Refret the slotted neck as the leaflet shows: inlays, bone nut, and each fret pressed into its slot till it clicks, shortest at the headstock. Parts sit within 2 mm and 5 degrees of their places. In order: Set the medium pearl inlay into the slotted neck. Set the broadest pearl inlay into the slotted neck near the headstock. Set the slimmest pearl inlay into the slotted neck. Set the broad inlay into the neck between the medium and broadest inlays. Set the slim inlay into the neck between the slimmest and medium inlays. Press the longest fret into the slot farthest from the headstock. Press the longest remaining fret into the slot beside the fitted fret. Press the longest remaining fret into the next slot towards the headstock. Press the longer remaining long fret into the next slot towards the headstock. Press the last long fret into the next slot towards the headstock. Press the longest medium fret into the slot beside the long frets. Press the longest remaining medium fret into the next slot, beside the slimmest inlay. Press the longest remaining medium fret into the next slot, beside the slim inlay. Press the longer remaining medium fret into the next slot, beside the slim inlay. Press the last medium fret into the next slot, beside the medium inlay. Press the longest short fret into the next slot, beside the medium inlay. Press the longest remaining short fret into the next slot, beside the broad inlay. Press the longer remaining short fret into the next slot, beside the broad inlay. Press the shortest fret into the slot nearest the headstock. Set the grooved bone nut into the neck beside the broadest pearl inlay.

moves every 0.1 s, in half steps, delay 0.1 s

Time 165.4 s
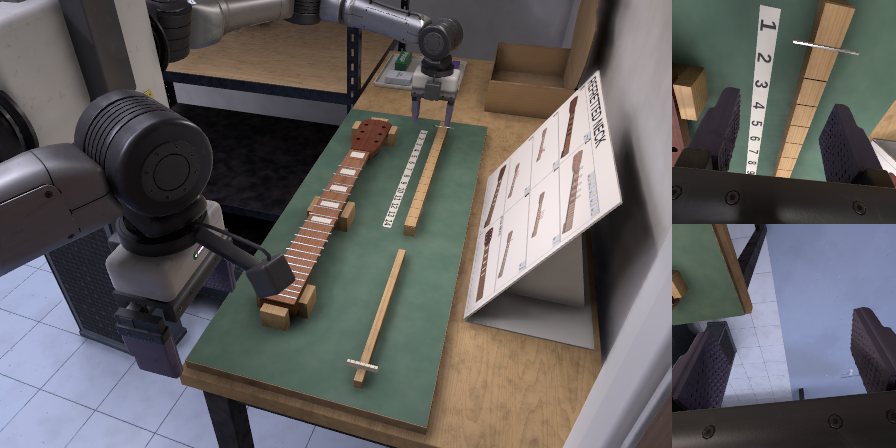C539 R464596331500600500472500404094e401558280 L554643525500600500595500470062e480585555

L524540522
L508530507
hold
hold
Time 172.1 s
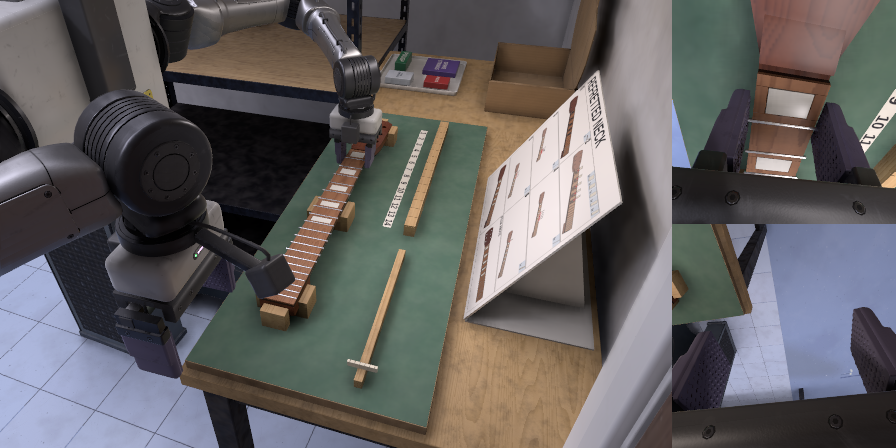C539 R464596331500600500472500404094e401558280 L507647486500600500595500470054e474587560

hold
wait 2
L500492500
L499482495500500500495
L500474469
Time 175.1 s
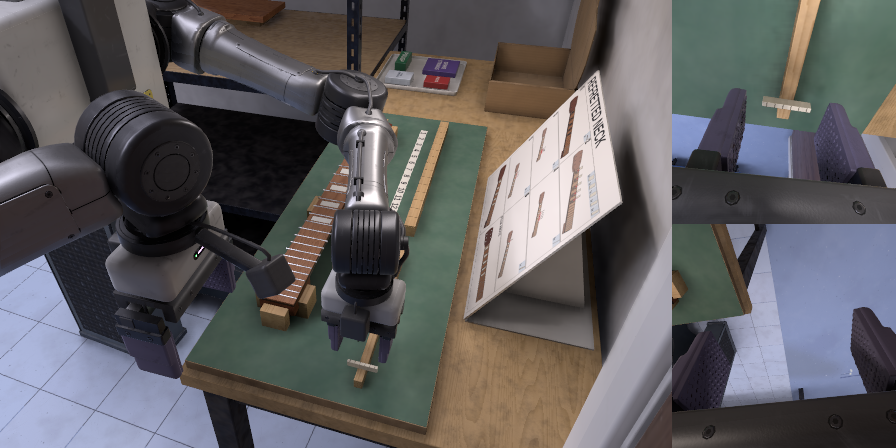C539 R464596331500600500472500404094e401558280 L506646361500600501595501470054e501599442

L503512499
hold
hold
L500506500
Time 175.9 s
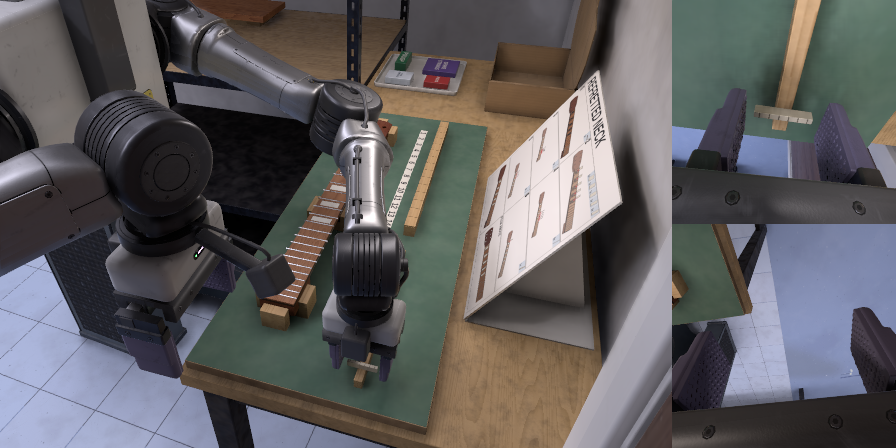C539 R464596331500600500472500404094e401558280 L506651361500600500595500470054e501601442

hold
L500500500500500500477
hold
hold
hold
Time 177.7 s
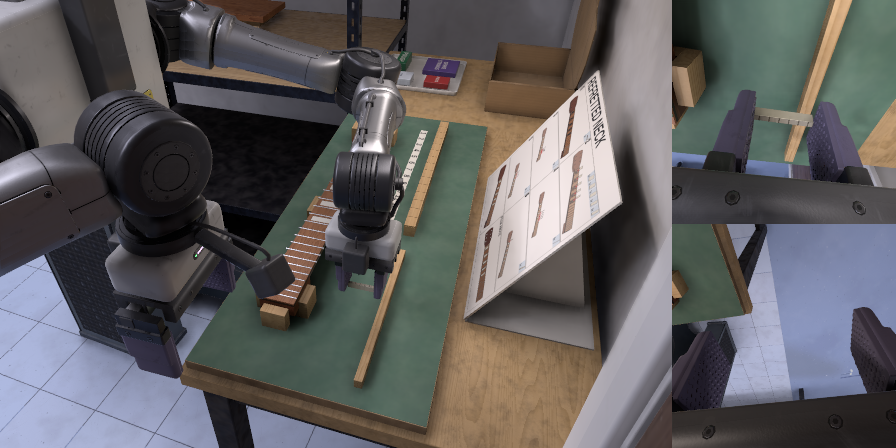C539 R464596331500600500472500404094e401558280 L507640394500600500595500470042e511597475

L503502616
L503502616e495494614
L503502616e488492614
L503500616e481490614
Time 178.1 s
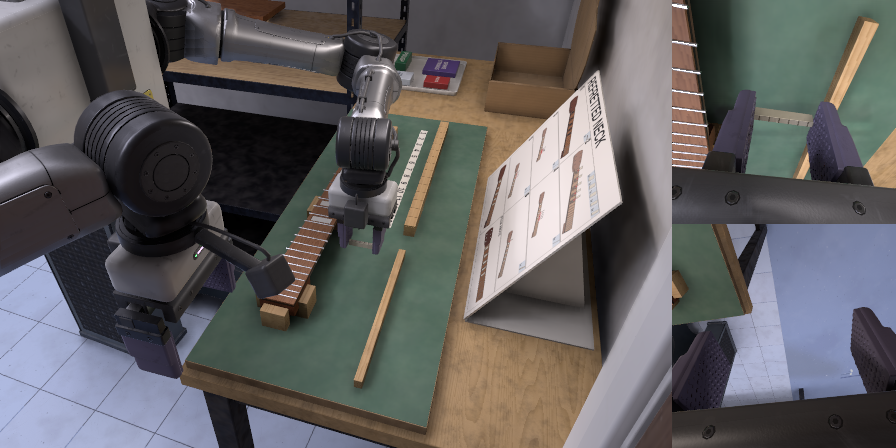C539 R464596331500600500472500404094e401558280 L508640418500600500595500470042e510596499

L501502615e473490612
L501500615
L504502614
L504500614
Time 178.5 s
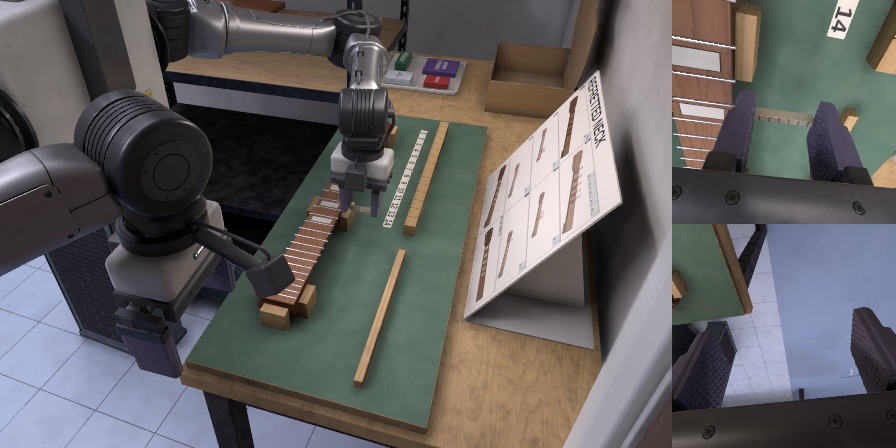C539 R464596331500600500472500404094e401558280 L508640442500600500595500470042e503594523

L503500616
L502500613
L502500613
L502500613
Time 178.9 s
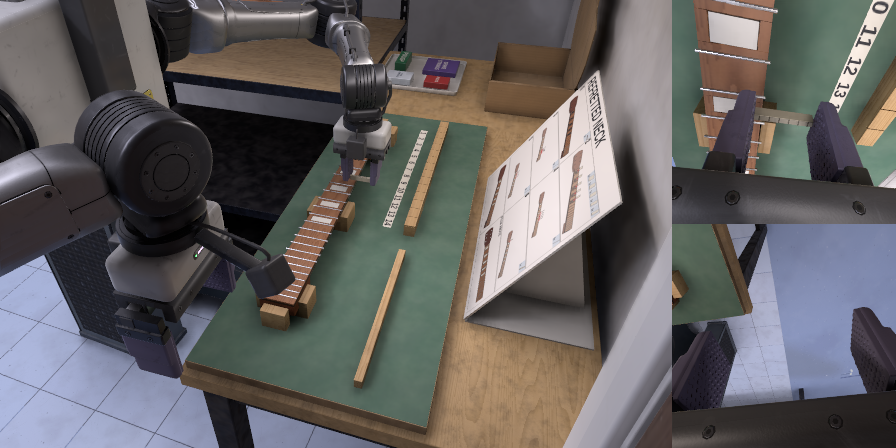C539 R464596331500600500472500404094e401558280 L509640466500600500595500469042e490590545

L502500613
L502502613
L504504607
L503512581
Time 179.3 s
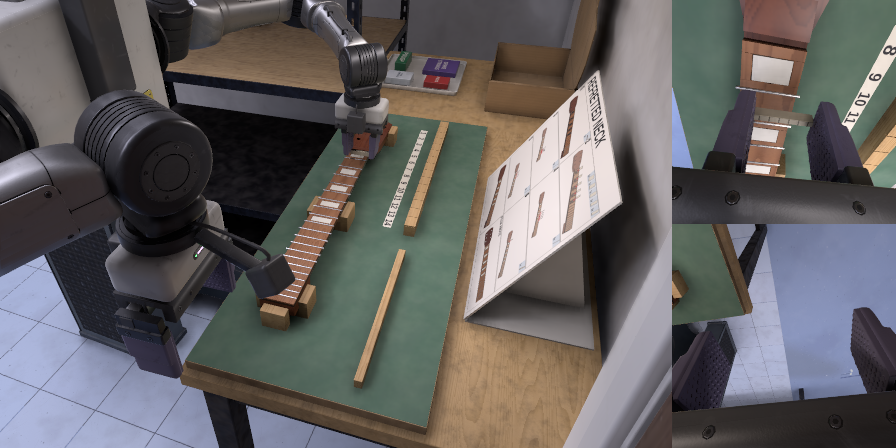C539 R464596331500600500472500404094e401558280 L509641489500600500595500469042e472585561

L503518550
L503514523
L500506507
hold
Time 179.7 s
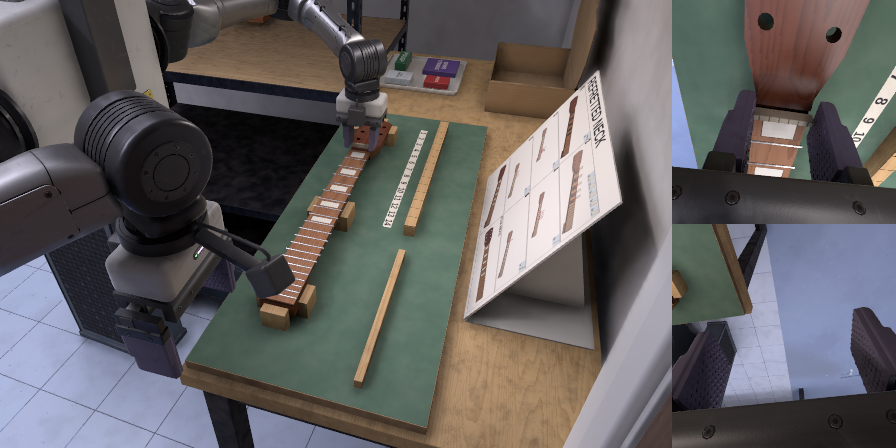C539 R464596331500600500472500404094e401558280 L510643496500600500595500469042e467583564

hold
L500504500
L501508498
L499508497
hold
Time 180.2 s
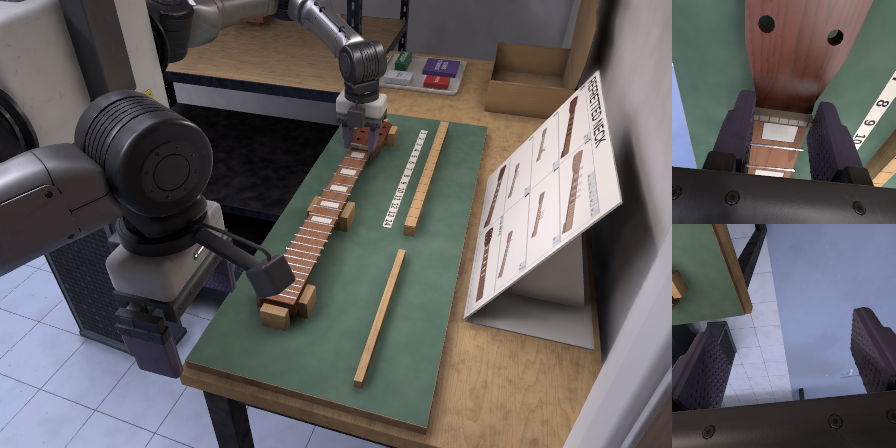C539 R464596331500600500472500404094e401558280 L510644496500600500595500470042e468584564

L499502497
L499500497
L499500495
hold
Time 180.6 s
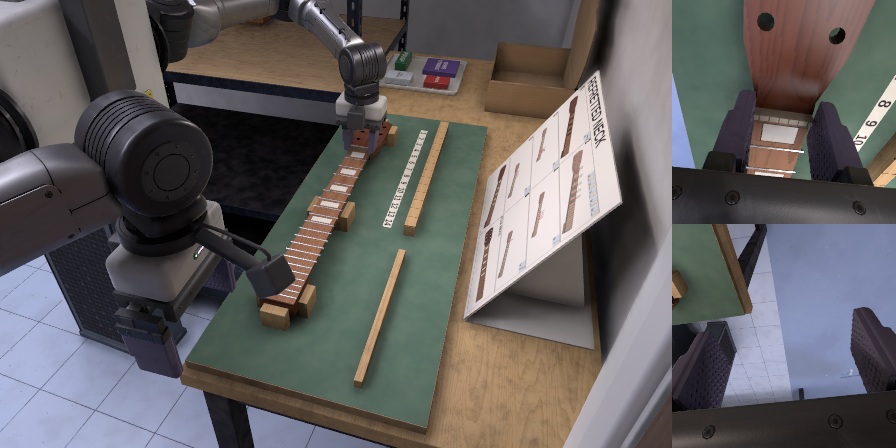C539 R464596331500600500472500404094e401558280 L509645495500600500595500470042e468584564

L499502497
L499504497
L500506500
L500508500
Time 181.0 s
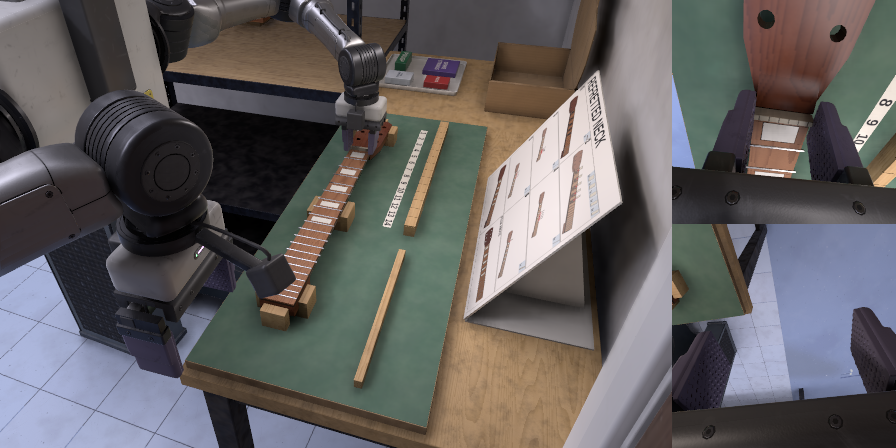C539 R464596332500600500472500404094e401558280 L509645495500600501595500469042e468584564

hold
hold
L499506502
hold
hold
L499504502500500500510
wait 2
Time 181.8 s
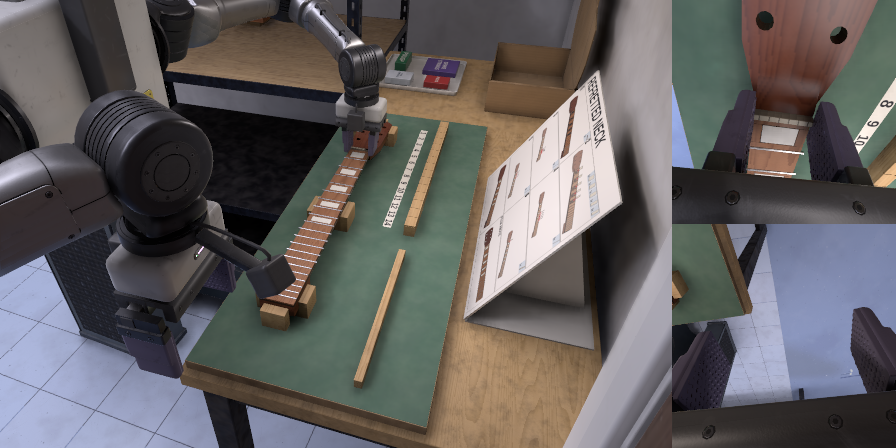C539 R464596331500600500472500404094e401558280 L509646495500600500595500469042e468584564

hold
hold
hold
hold
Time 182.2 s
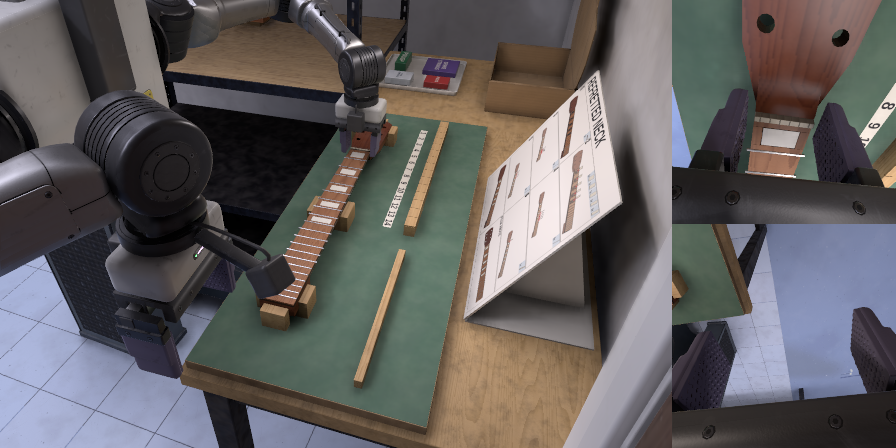C539 R464596331500600500472500404094e401558280 L509646495500600500595500469052e468584564

L500494500
L500486500
L500480500
L500480500
hold
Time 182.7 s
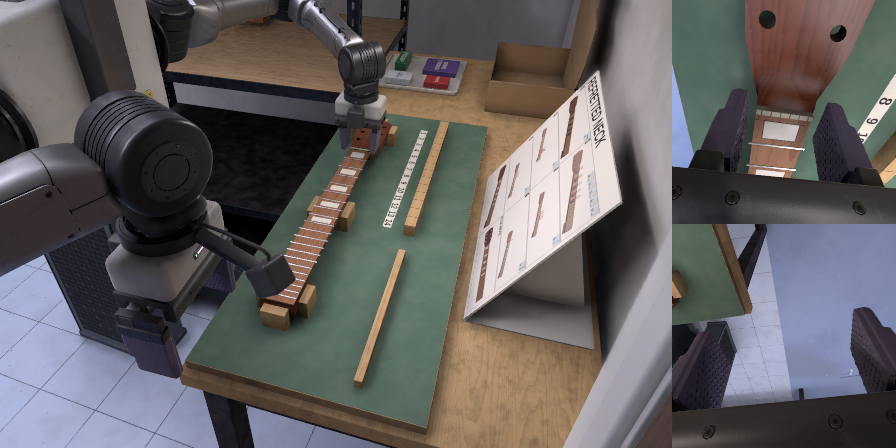C539 R464596331500600500472500404094e401558280 L509643495500600500595500469052e467583564

L500496500
hold
hold
L499472502500500500540
L497442505500500500540
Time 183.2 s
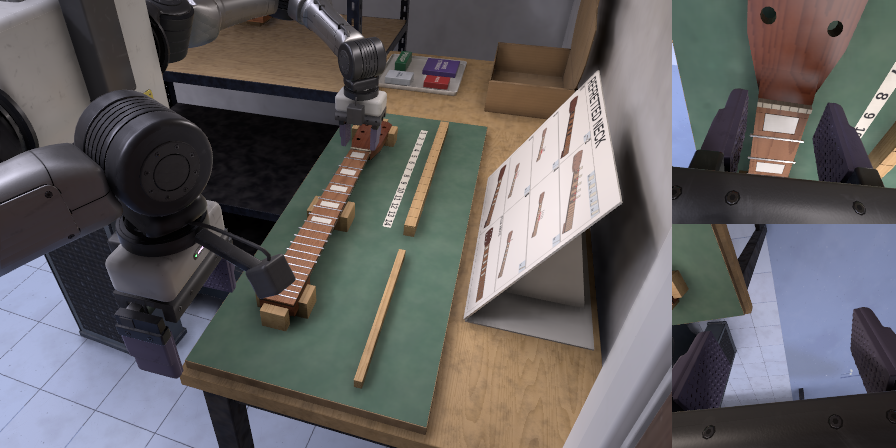C539 R464596331500600500472500404094e401558280 L509642495500600500595500469052e467583565

L489416519500500500540
L478406533500500500540
L467408552500500500535
L458422563
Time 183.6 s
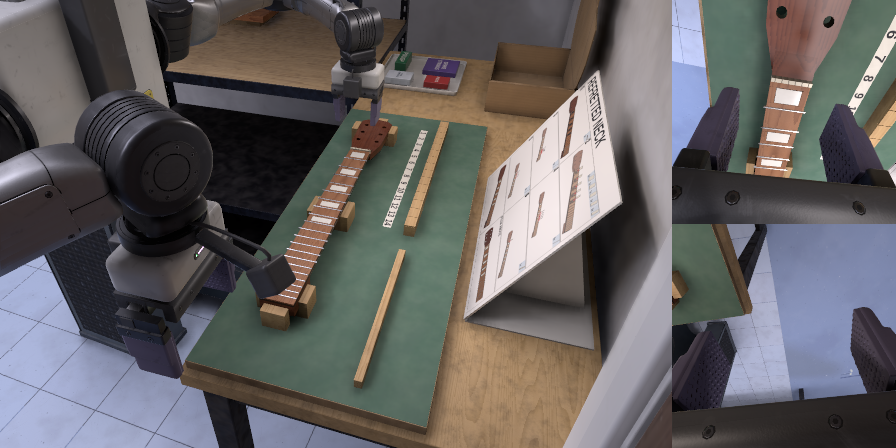C539 R464596331500600500472500404094e401558280 L506624500501600500595499469072e458577569

L461446558
L470466543
L485484521
L496494507
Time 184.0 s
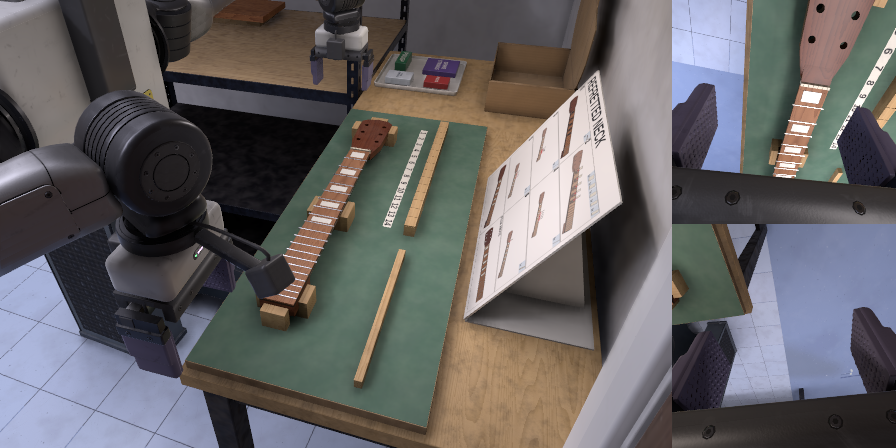C539 R464596331500600500472500404094e401558280 L499613511500600500595500470094e446573574

L500500500
hold
hold
hold
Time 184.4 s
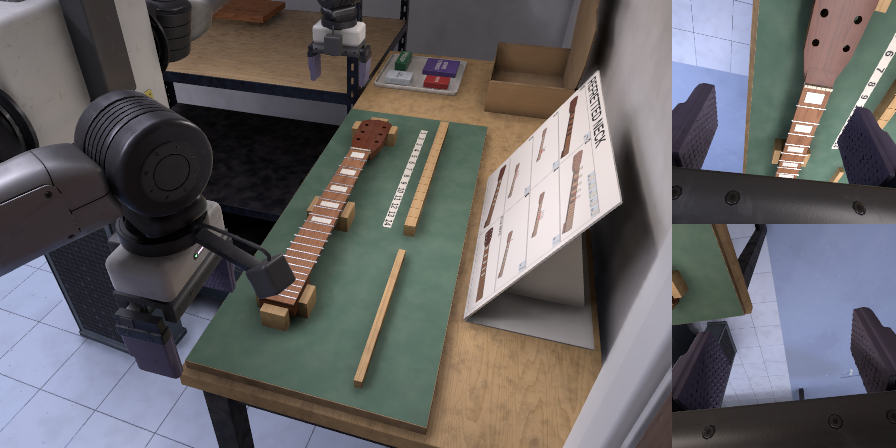C539 R464596331500600500472500404094e401558280 L498613511500600500595500469094e446573574

hold
hold
hold
hold
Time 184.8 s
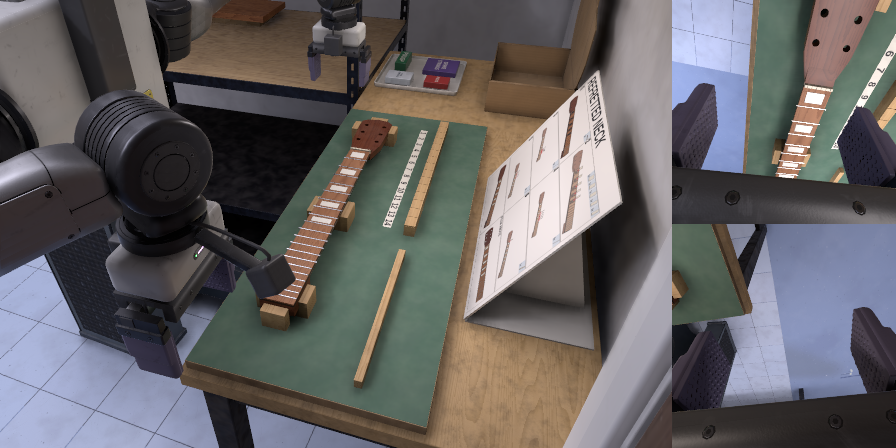C539 R464596331500600500472500404094e401558280 L498613511500600500595500469094e446573574

hold
hold
hold
hold
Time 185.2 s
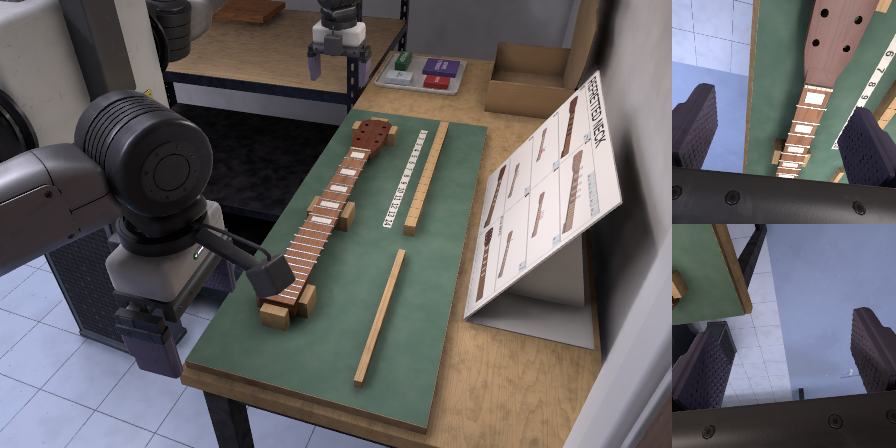C539 R464596331500600500472500404094e401558280 L498613511500600500595500469094e446573574

done
